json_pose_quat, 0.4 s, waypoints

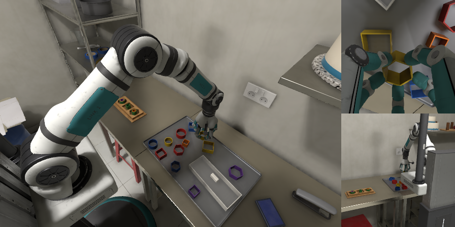R 647 -82 923, 0 0 -100, 31 95 0, 38, tips 0 -26 146, 26 -8 146, 17 22 146, -16 22 146, -25 -8 146. Base. Camera 140 -377 1595, 49 54 -69, 76 -65 3
{"arm": {"position": [0.647, -0.082, 0.923], "rotation": [0.002, 0.159, 0.987, 0.000], "gripper": 0.038, "thumb": [0.000, -0.026, 0.146], "index": [0.026, -0.008, 0.146], "middle": [0.017, 0.022, 0.146], "ring": [-0.016, 0.022, 0.146], "little": [-0.025, -0.008, 0.146]}, "base": [0.000, 0.000, 0.000]}

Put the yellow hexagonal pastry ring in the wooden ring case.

{"arm": {"position": [0.604, 0.060, 0.924], "rotation": [0.000, 0.105, 0.994, 0.000], "gripper": 0.023, "thumb": [0.000, -0.022, 0.145], "index": [0.022, -0.007, 0.144], "middle": [0.012, 0.018, 0.143], "ring": [-0.012, 0.017, 0.144], "little": [-0.020, -0.006, 0.144]}}
